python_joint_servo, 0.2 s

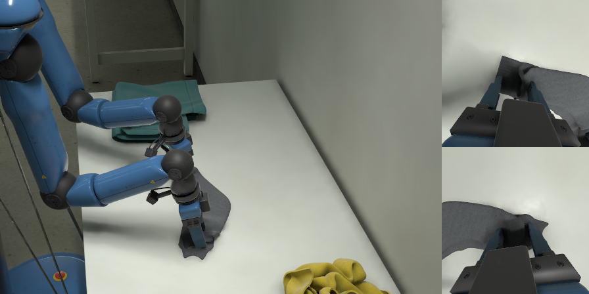R joints 21 4 115 3 -105 -11, 469 -354 842, 24 -3 -97, -16 -99 -1, 56. L joints -42 20 92 -11 -107 63, 472 -79 841, 19 8 -98, 42 -91 1, 56. Torso joints 634. Base. Camera 202 -1587 1965, 20 80 -56, 97 -22 4
right.servo_j([0.374, 0.071, 1.999, 0.061, -1.830, -0.193])
right.gripper.move(0.056)
left.servo_j([-0.727, 0.357, 1.610, -0.191, -1.873, 1.094])
left.gripper.move(0.056)
torso.move(0.634)
base.move(0.000, 0.000, 0.000)

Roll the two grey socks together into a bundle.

right.servo_j([0.385, 0.074, 1.998, 0.063, -1.832, -0.203])
left.servo_j([-0.723, 0.347, 1.625, -0.191, -1.877, 1.090])
